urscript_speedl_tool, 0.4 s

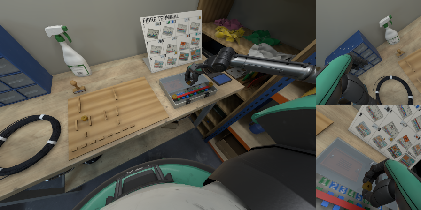R 182 401 436, -1 100 0, -32 0 95, 16, tips 13 33 123, 24 60 124, 6 67 126, -10 43 56, -22 42 51. L -462 62 133, 1 100 0, 45 0 -89, 96, tips 15 12 123, 21 -106 124, 4 -106 125, -13 -107 122, -28 -104 102. Base. Head -18 52. Camera 1363, 1 82 57, 100 -2 0

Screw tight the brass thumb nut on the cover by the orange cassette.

speedl(in_tool([0.000, 0.001, 0.000, 0.01, 0.01, 0.01]), a=5) # right
rq_move(193) # right
set_thumb([-0.003, -0.025, 0.003]) # right
set_index([0.000, 0.016, 0.002]) # right
set_middle([0.001, 0.021, 0.002]) # right
set_ring([0.000, 0.000, 0.000]) # right
set_little([0.000, 0.000, 0.000]) # right
speedl(in_tool([0.000, 0.000, 0.000, 0.00, 0.00, 0.00]), a=5) # left
rq_move(0) # left
set_thumb([0.000, 0.000, 0.000]) # left
set_index([0.000, 0.000, 0.000]) # left
set_middle([0.000, 0.000, 0.000]) # left
set_ring([0.000, 0.000, 0.000]) # left
set_little([0.000, 0.000, 0.000]) # left
set_base([0.000, 0.000, 0.000])
set_head([0.00, 0.00])
